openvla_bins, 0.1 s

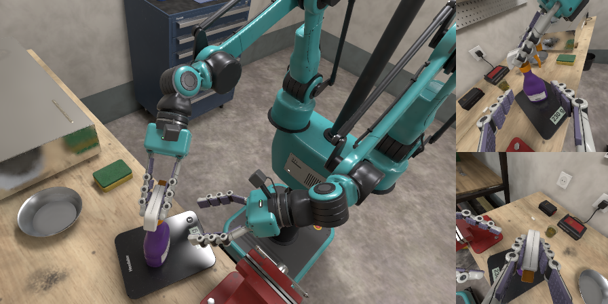R -144 110 561, -19 98 -8, -98 -19 -2, 23. L -57 142 597, -94 18 29, 11 -64 76, 80. Camera 726, 14 -68 -72

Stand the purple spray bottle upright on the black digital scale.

128 128 128 128 128 128 0 128 128 128 128 128 128 176
